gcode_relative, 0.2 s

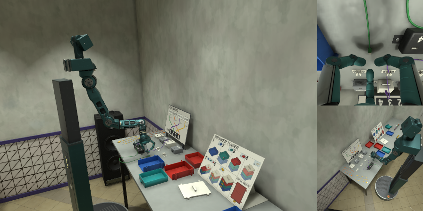R 422 -225 43, 27 -7 -96, 68 73 14, 24, tips 0 -20 137, 18 10 136, -18 10 136. Base. Camera -498 -1641 825, 58 78 -23, 79 -61 -6

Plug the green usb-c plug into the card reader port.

G91 G1 X-0.7 Y-0.1 Z-15.1 A0.0 B0.0 C1.7 S24.6
